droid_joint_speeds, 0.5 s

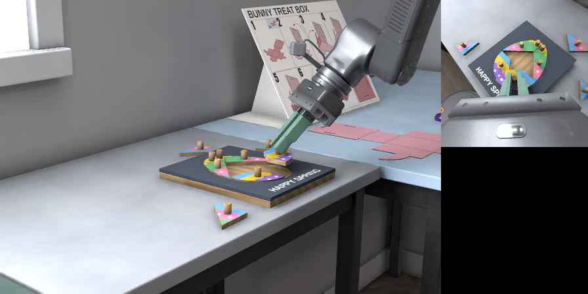R joints 41 60 92 -117 -47 -141, 571 -217 844, 45 48 -76, 73 -69 0, 11. Torso joints 492. Camera 24 795 1158, 53 -80 -27, -83 -55 0

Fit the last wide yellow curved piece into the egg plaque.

[0.00, 0.10, -0.03, 0.04, 0.02, -0.08, 1.00, 0.000]
